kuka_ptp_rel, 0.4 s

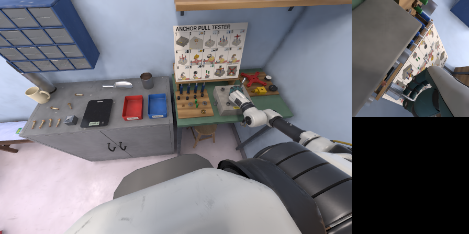R joints -25 61 81 -121 -26 96, 442 -536 960, 73 -68 -5, 68 73 -2, 5, tips 14 34 124, 23 55 125, 5 55 124, -10 43 56, -22 42 51. Torso joints 417. Base. Camera 58 -27 1505, 49 -15 -86, -30 -95 0

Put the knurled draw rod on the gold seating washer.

PTP_REL {A1 0.08, A2 0.28, A3 -0.57, A4 -3.06, A5 -0.29, A6 3.19}
GRIP(0.0)
